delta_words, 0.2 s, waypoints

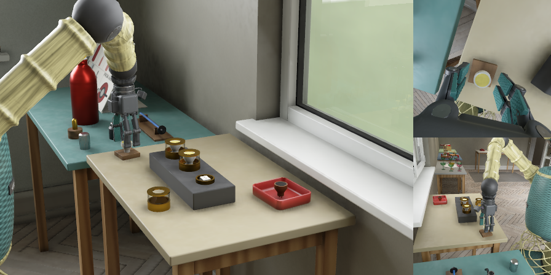R -252 690 2004, 0 100 -1, 52 -1 -85, 63. Camera 746, 0 32 95, 100 1 0

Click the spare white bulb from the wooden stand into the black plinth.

R down 13 tipaway 0 close 6
